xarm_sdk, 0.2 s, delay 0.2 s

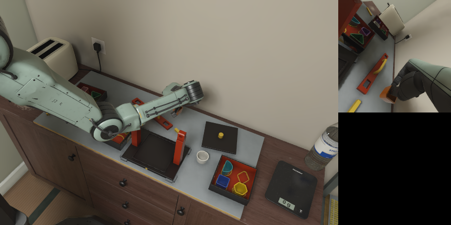R 655 -209 924, 35 -9 -93, 38 92 5, 0, tips 19 50 148, 22 66 150, 8 53 77, -13 50 68. Base. Camera -177 -501 1798, 64 25 -72, 42 -90 7
arm.set_servo_cartesian([655.4, -208.7, 923.7, 176.9, 20.7, 156.4])
arm.set_gripper_position(0)
arm.move_thumb(19.5, 49.7, 148.5)
arm.move_index(21.9, 66.1, 150.0)
arm.move_middle(8.4, 53.4, 76.7)
arm.move_ring(-13.3, 50.2, 68.5)
base.move(0.0, 0.0, 0.0)

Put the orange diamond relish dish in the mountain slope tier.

arm.set_servo_cartesian([621.2, -307.0, 936.8, 177.6, 20.6, 152.0])
arm.move_thumb(20.5, 62.6, 143.8)
arm.move_index(23.9, 53.8, 145.4)
arm.move_middle(8.3, 53.2, 76.6)
arm.move_ring(-13.3, 51.2, 67.9)
